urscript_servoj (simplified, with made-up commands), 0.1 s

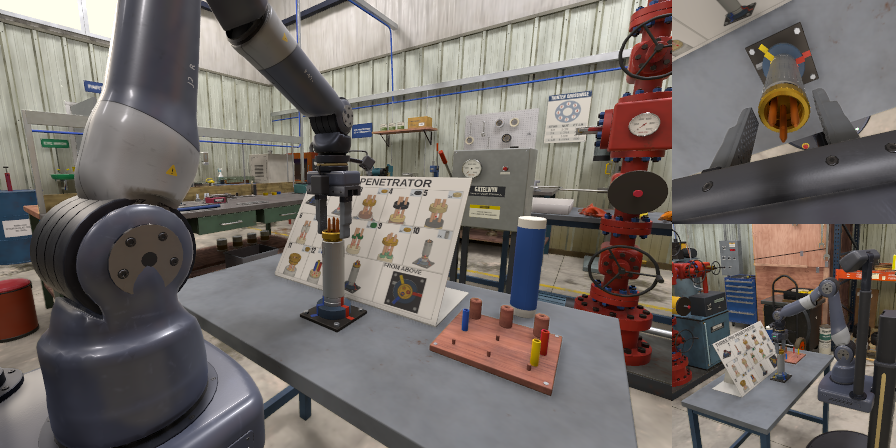R joints -6 21 95 0 64 -167, 450 39 190, 0 -1 -100, -12 -99 1, 56. Torso joints 421. Base. Camera -39 -364 319, 76 62 -18, 63 -78 -1
servoj([-0.1018, 0.3643, 1.6591, -0.0060, 1.1163, -2.9199])
rq_move(124)
set_torso([0.421])
set_base([0.000, 0.000, 0.0000])

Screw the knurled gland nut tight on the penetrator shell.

servoj([-0.1004, 0.3645, 1.6606, -0.0065, 1.1155, -2.9138])
rq_move(166)
set_base([0.000, 0.000, -0.0004])
